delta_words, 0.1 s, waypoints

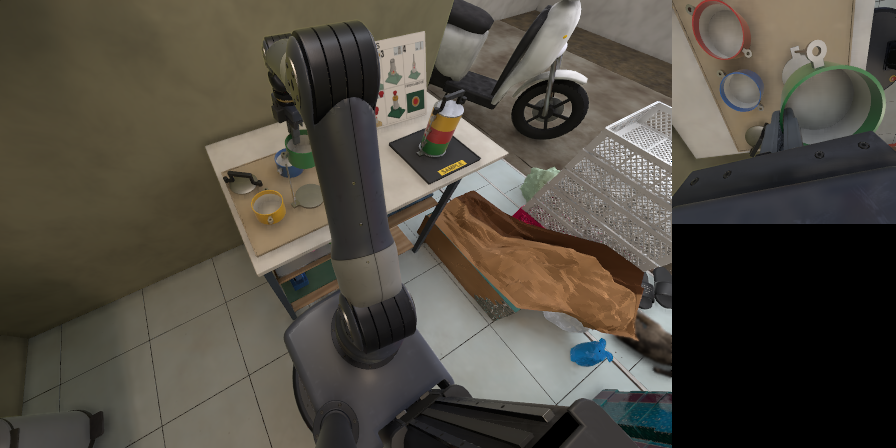R -120 489 609, -1 100 0, 60 1 -80, 4. Base. Camera 718, 0 84 54, 100 0 0

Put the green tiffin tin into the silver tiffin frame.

R down 22 near 1 ccw 1 tipright 1 close 4 B500500500
